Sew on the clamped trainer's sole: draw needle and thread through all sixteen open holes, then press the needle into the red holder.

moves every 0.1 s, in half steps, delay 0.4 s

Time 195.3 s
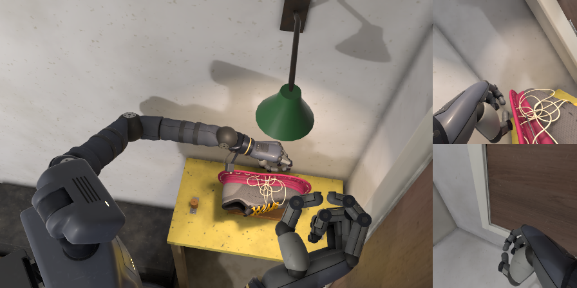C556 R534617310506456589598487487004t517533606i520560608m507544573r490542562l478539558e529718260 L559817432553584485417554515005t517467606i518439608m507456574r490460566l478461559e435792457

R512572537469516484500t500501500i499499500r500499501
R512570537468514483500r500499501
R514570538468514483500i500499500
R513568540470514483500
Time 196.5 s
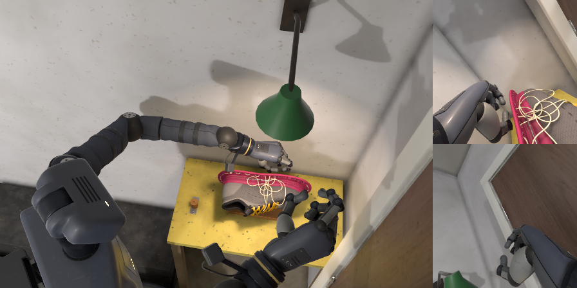C556 R543664335534512593576438481007t517531606i518563608m507544574r490540566l479539560e531737249 L559817432553584485417554515005t517467606i518439608m507456574r490460566l478461559e435792457

R512562541471512478500
R512564541474510478500
R513564542474510478500
R515566544471510478500e509510514
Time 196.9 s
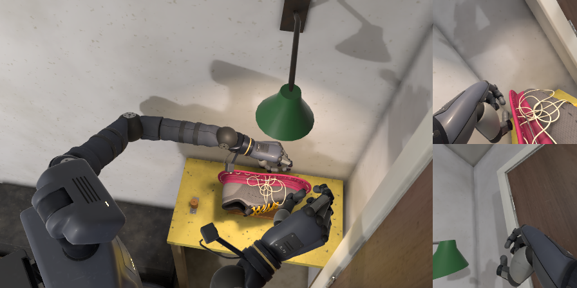C556 R546679344546524585563423488007t517531606i518563608m507544574r490540566l479539560e531740249 L559817432553584485417554515005t517467606i518439608m507456574r490460566l478461559e435791457

R514566545471510478500e509506514
R514564545471510478500
R514566545471508478500
R515568544471508478500
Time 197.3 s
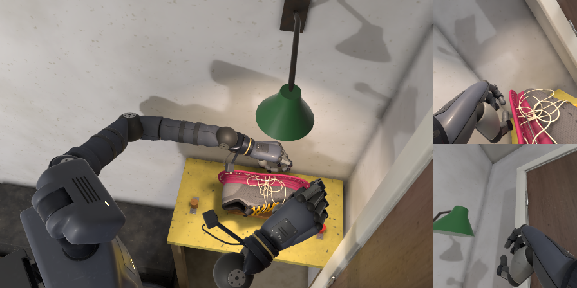C556 R549693352557532575548412501007t517531606i518563608m507544574r490540566l479539560e533743251 L559817432553584485417554515005t517467606i518439608m507456574r490460566l478461559e435792457

R515566544471508476500
R513566542471506476500
R510566540472504477500e508510519
R506562535472502477500e507512510
